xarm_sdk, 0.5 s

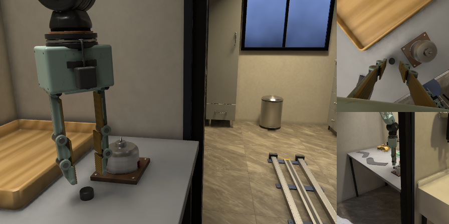R 849 67 850, -1 -1 -100, -68 -74 2, 50. Base. Camera 579 557 1108, 19 -95 -26, -98 -19 -1
arm.set_servo_cartesian([849.3, 66.6, 849.8, 179.1, 0.2, -42.5])
arm.set_gripper_position(241)
base.move(0.0, 0.0, 0.0)

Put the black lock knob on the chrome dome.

arm.set_servo_cartesian([850.5, 70.9, 842.8, 179.9, 0.2, -40.8])
base.move(0.1, 0.0, 0.0)
